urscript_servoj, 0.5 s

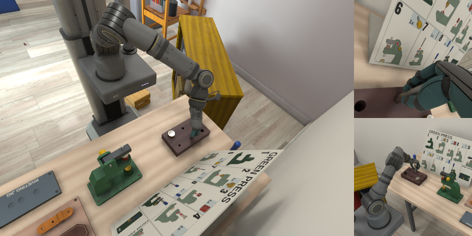R joints 13 45 49 94 100 -68 -67, 547 110 72, 1 0 -100, 71 -71 0, 6, tips 12 29 105, 20 46 105, 5 50 105. Torso joints 467. Base. Camera 764 -235 672, -41 44 -80, 61 78 12
servoj([0.2318, 0.7905, 0.8617, 1.6463, 1.7502, -1.1814, -1.1732])
rq_move(235)
set_thumb([0.012, 0.029, 0.105])
set_index([0.020, 0.046, 0.105])
set_middle([0.005, 0.050, 0.105])
set_torso([0.467])
set_base([0.000, 0.000, 0.0000])

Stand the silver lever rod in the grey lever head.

servoj([0.2720, 0.7203, 0.9079, 1.6408, 1.8121, -1.2051, -1.2512])
rq_move(255)
set_thumb([0.013, 0.038, 0.102])
set_index([0.019, 0.043, 0.104])
set_middle([0.005, 0.045, 0.103])
set_base([0.000, 0.000, -0.0004])
